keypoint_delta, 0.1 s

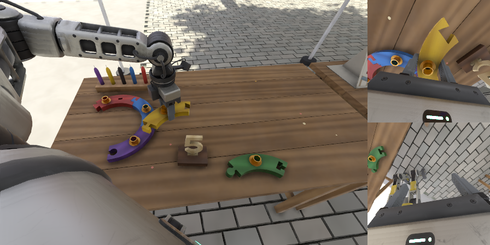R 439 170 -32, 0 100 0, 85 0 -52, 110. L -55 382 367, 1 100 0, 50 0 -87, 50. Base. Head 31 50. Camera 456, 0 77 64, 100 0 0

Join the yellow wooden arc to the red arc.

R500500500499500500499499500 L436499504504500513496500484 B500500500
